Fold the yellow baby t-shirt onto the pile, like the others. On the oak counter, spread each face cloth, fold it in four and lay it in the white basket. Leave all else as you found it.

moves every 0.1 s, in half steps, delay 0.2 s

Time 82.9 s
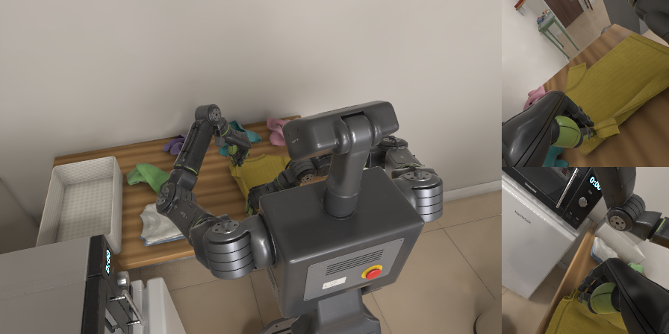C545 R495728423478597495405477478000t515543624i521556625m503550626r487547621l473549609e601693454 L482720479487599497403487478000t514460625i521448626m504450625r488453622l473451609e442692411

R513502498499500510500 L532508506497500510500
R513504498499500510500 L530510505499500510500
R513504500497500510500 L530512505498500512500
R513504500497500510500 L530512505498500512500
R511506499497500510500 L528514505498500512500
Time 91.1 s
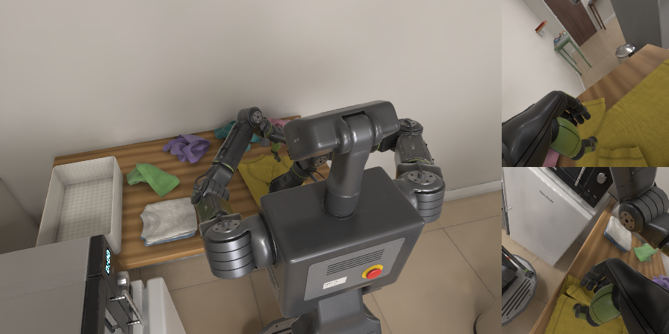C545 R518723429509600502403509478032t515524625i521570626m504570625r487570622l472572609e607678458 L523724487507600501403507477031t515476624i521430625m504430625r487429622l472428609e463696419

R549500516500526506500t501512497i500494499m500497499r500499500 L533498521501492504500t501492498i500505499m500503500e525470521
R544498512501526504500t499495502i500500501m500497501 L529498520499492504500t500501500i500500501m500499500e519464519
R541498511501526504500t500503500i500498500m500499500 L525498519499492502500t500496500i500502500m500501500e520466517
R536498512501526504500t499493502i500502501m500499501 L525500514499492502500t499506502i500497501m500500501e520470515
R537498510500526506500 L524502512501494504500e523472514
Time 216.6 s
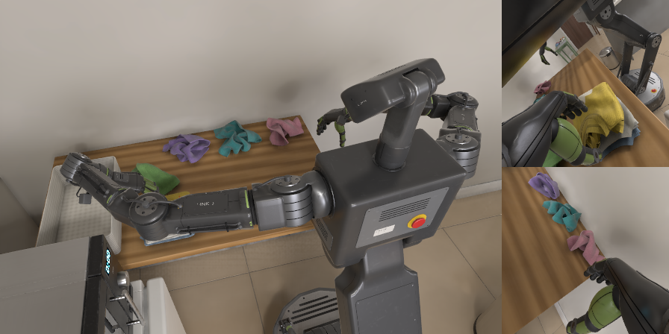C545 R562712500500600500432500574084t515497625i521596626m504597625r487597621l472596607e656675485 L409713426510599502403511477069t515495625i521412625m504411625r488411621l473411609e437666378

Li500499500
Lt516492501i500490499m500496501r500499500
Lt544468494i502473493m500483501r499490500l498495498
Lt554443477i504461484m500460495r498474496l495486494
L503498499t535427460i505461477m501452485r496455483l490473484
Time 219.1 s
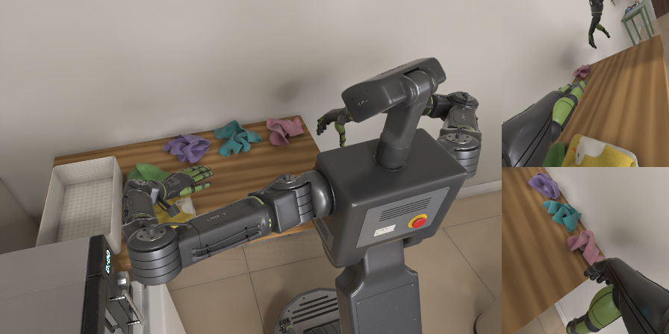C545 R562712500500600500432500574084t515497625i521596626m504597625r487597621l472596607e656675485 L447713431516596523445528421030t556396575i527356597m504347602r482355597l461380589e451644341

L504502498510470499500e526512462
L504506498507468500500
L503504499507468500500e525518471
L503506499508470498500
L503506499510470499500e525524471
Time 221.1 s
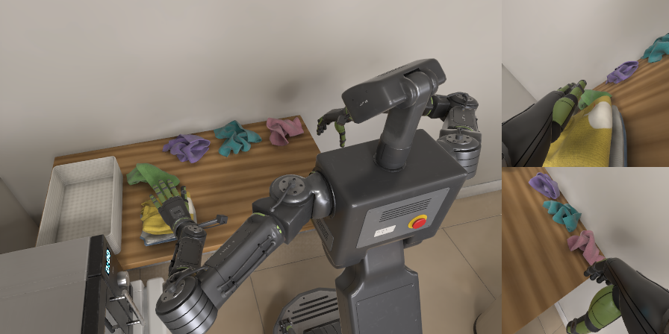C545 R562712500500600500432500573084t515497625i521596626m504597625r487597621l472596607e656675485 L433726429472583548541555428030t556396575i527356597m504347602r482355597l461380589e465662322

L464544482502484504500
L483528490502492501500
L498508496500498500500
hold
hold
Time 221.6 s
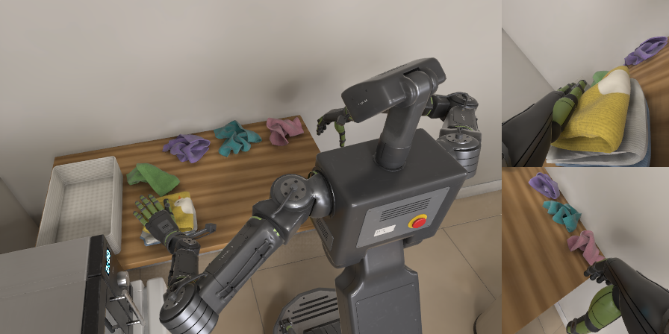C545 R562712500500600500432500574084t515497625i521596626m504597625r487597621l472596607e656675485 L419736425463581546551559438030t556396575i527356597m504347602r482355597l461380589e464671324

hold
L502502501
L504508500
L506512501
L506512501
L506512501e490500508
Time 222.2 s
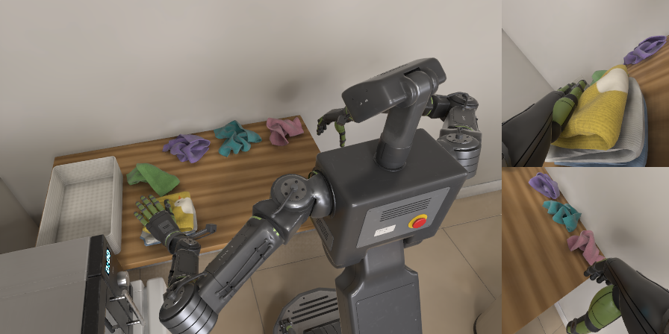C545 R562712500500600500432500574084t515497625i521596626m504597625r487597621l472596607e656675485 L420737425463581545551559437030t556396575i527356597m504347602r482355597l461380589e464672325

L506512499e480488518
L504512498t499499499e461464533
L504512500e451454545
L506510501e468474532
Lt501501500e486490515
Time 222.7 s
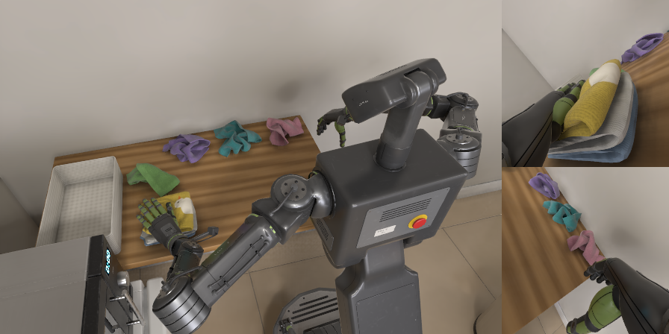C545 R562712500500600500432500574084t515497625i521596626m504597625r487597621l472596607e656675485 L421741425463581546551559438030t556396575i527356597m504347602r482355597l461380589e459669329

Lt501501500
Lt502501500
hold
Lt503501501
Lt503501501
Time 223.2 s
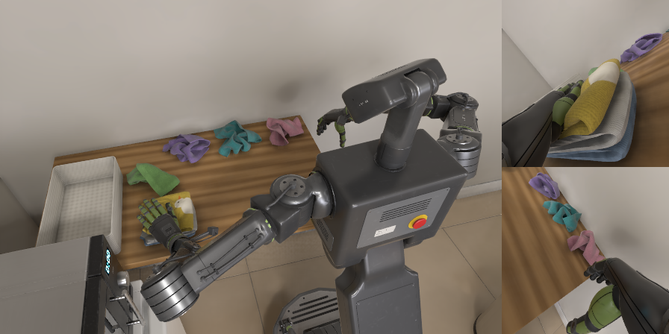C545 R562712500500600500432500573084t515497625i521596626m504597625r487597621l472596607e656675485 L421741425464581546552558437029t553395574i527356597m504347602r482355597l461380589e455664333

hold
Lt503501500
Lt499500500
hold
Lt502501500
Lt503501500
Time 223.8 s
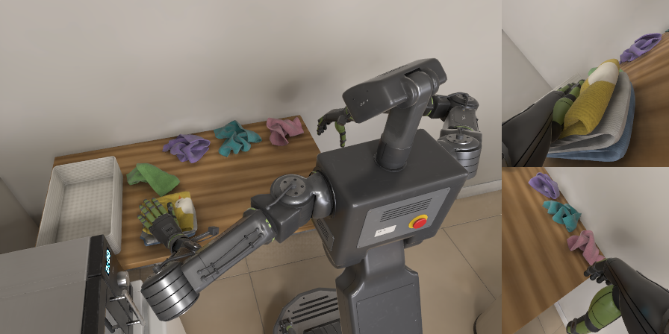C545 R562712500500600500432500574084t515497625i521596626m504597625r487597621l472596607e656675485 L421741425464581545552558437029t556396574i527356597m504347602r482355597l461380589e455664333

hold
L504500500t502501500
L504488498e498492503
L506478499500502504500e498478499
L506474501501504503500e501482498
L507474500501504503500t500500501e504484493
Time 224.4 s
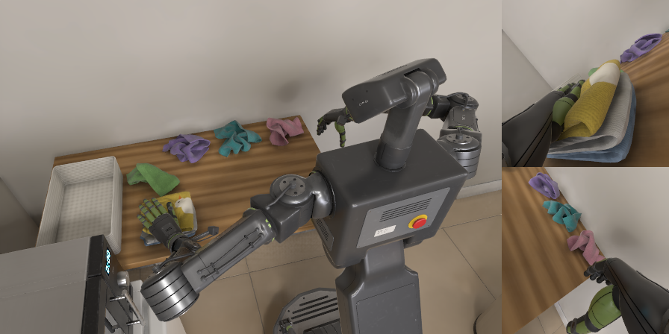C545 R562712500500600500432500574084t515497625i521596626m504597625r487597621l472596607e656675485 L421741425464582545552558437030t556396574i527356597m504347602r482355597l461380588e455663333

L510478499501506503500t499500500e505486491
L514484499502508501500t498499500e504484498
L520488503500508500500e501484498
L526490504500508500500e498486503
L530490504500508500500e496484507
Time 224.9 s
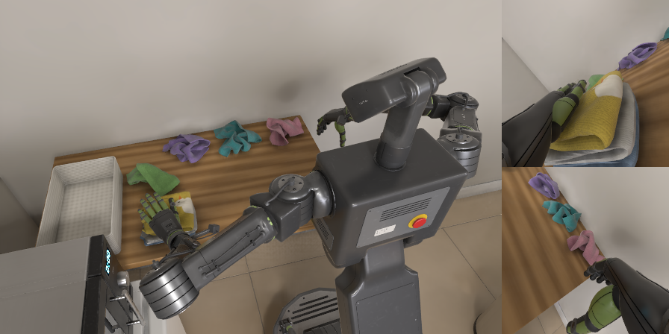C545 R562712500500600500432500574084t515497625i521596626m504597625r487597621l472596607e656675485 L423735425465581547548559435030t556396574i527356597m504347602r482355597l461379588e456658331

L530492504500510500500
L527496505500510500500
L524500503500508500500e495496509
L526502504500506500500e489492514
L526504504500506500500e488492516
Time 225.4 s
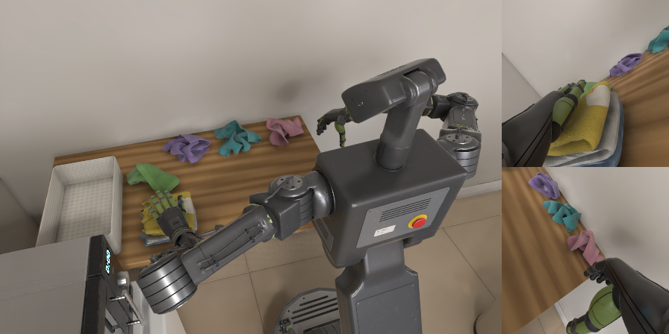C545 R562712500500600500432500574084t515497625i521596626m504597625r487597621l472596607e656675485 L430734426469581550542559431029t556396574i527356597m504347602r482355597l461379588e455655332

L524508503500508500500e487494518
L522510502e488500516
hold
L506500499500502500500
hold
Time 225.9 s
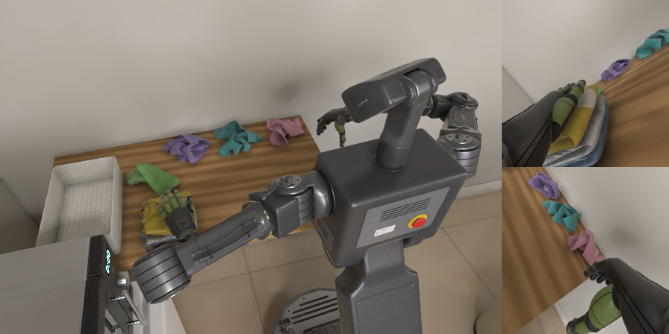C545 R562712500500600500432500574084t515497625i521596626m504597625r487597621l472596607e656675485 L437736428473581552538558428029t556396574i527356597m504347602r482355597l461379588e452654336

hold
hold
hold
L502502497497500498500
L502508492493502496500
L502510489490504496500
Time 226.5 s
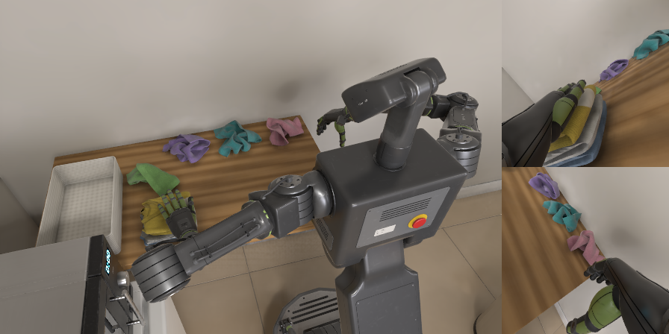C545 R562712500500600500432500574084t515497625i521596626m504597625r487597621l472596607e656675485 L437736427473581552537558428029t556396574i527356597m504347602r482355597l461379588e452654336

L502508489490502496500
L504508490490502496500
L505508491491504495500
L504504493495502497500
hold
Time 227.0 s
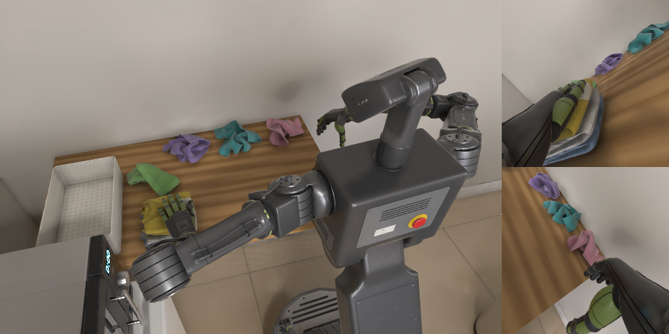C545 R562712500500600500432500574084t515497625i521596626m504597625r487597621l472596607e656675485 L437739425477586546538551423029t556396574i527356597m504347602r482355597l461379588e453652336

hold
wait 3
L500500500
L500504500
L503502499
Ll500498497
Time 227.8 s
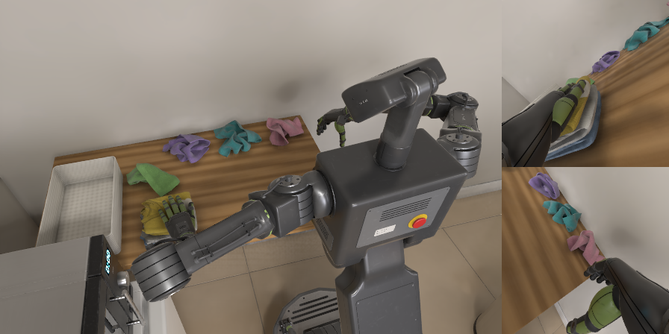C545 R562712500500600500432500574084t515497625i521596626m504597625r487597621l472596607e656675485 L437740424479587544538548421029t556396574i527356597m504347602r482355597l461379588e453652336

Ll499497496
hold
Ll499497495
Ll500498497
Ll500500499
hold
L503502499l500500499
L503504499l500499499
Ll500499498
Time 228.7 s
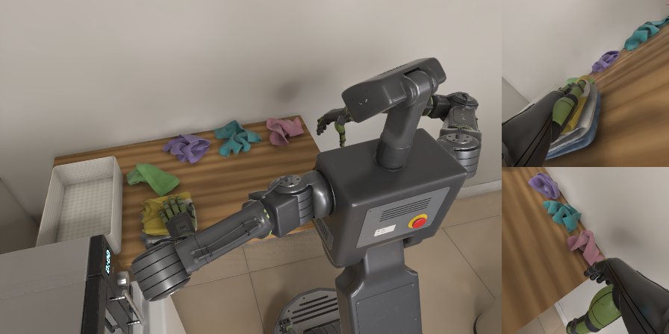C545 R562712500500600500432500574084t515497625i521596626m504597625r487597621l472596607e656675485 L438741424479587544538548421029t556396574i527356597m504347602r482355597l461379588e452652336

Ll500498497
Ll499498496
Ll499498496
Ll499498495
Ll499498495
Ll499497493
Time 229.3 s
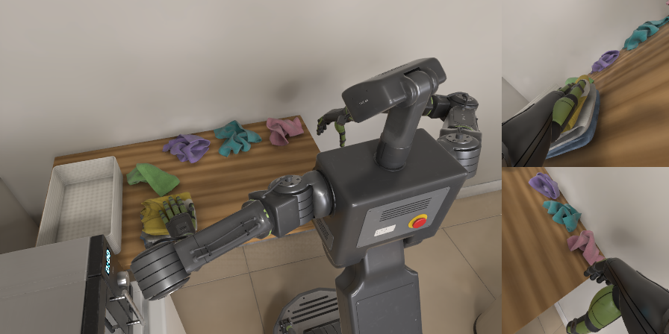C545 R562712500500600500432500574084t515497625i521596626m504597625r487597621l472596607e656675485 L438742424479587544538549421029t555396574i527356597m504347602r482355597l460379588e452652337

Ll500499499
L501502498l500499500
L501504498l500499501
Lt500501500l501502503
Ll501502503
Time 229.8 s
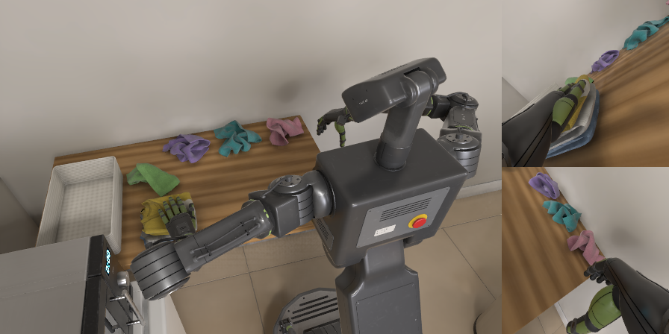C545 R562712500500600500432500574084t515497625i521596626m504597625r487597621l472596607e656675485 L438742424479587544538548421029t555396574i527356597m504347602r482355597l460376582e452652337

L502500501
Lr500500501
Lt499499500l500501501
Lr500501502
Lr500501500
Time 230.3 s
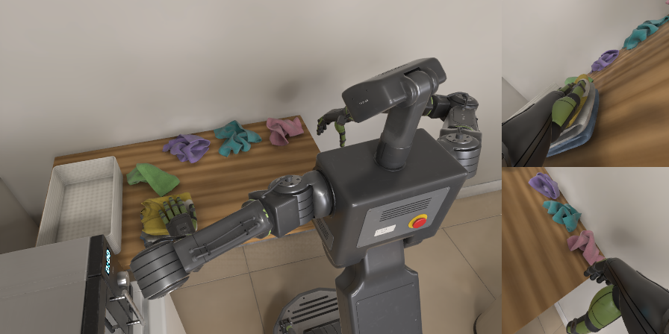C545 R562712500500600500432500574084t515497625i521596626m504597625r487597621l472596607e656675485 L438742424479587544538549421030t555397574i527356597m504346602r482354596l460377584e452653337

Lt500500501r500500499
L501502498r500499498
L501506498t501500500r500499498
Lr500499498
Lt502501500r500499498
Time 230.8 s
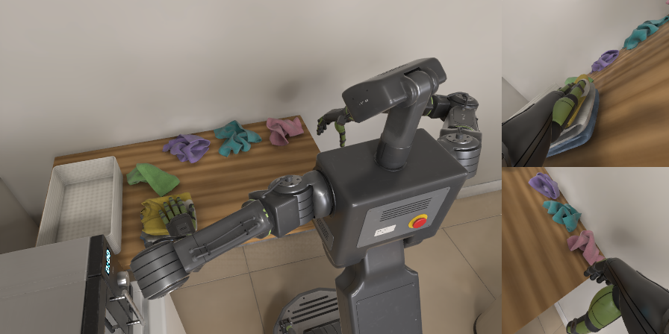C545 R562712500500600500432500574084t515497625i521596626m504597625r487597621l472596607e656675485 L438742424479587544538549421030t555396575i527356597m504346602r482356598l460377585e451653337

Lt500500501i500501500r500499497
Lr500499497l500501501
Lt499500500r500499496
Lt501500500r500498495
Lt500500499r500498494
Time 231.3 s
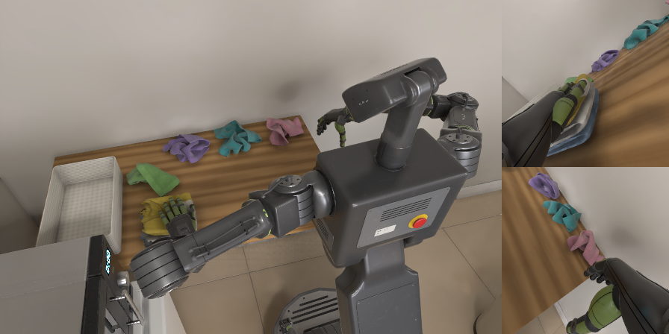C545 R562712500500600500432500574084t515497625i521596626m504597625r487597621l472596607e656675485 L438743424478587544538549421030t556397575i527357596m504346602r482355598l460377585e451653338

Lr500500498e494494510
L503504499t499500500i499500501r500501502
L503506499r500502505
Lm500501501
Li500501502r500502504
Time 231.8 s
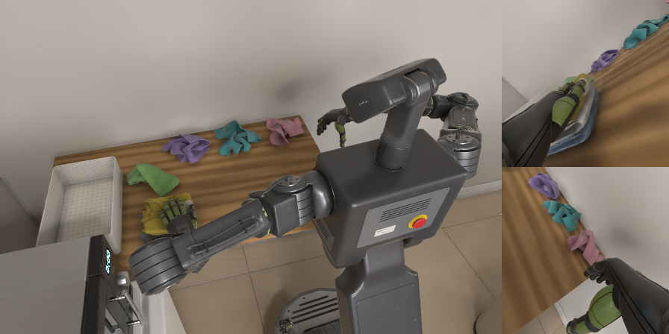C545 R562712500500600500432500574084t515497625i521596626m504597625r487597621l472596607e656675485 L438743424479587544538549421030t555396574i527356596m504346601r482353593l460377585e450652339

Lr500502503
Lr500502503l500501502
Lm500501502
Lr500502502
Li500501500l500501501
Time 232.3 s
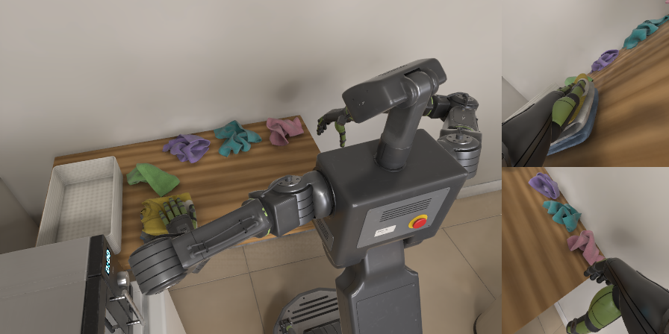C545 R562712500500600500432500574084t515497625i521596626m504597625r487597621l472596607e656675485 L438743424479587544538549422030t555396574i526356597m504346601r482354597l460377585e450652339

Lr500502502l500501501
Li501501499m500501500r500502502
Li501501499m500500499
Li501501499m500501500r500502502
Li500501498
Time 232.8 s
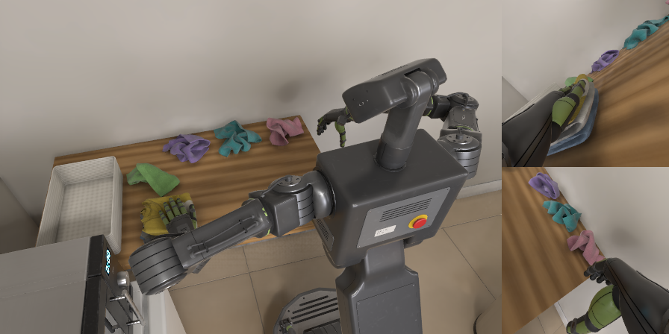C545 R562712500500600500432500574084t515497625i521596626m504597625r487597621l472596607e656675485 L438743424478587545538550422029t555396574i527358599m504347602r482355597l460377585e450652339

Li500500497m500500501
L503490499t499500501i501498494
L503468499t498500501i501498496
L503456502t497499500i500499500
L505452503t500499500i499501503r500499500l500500499
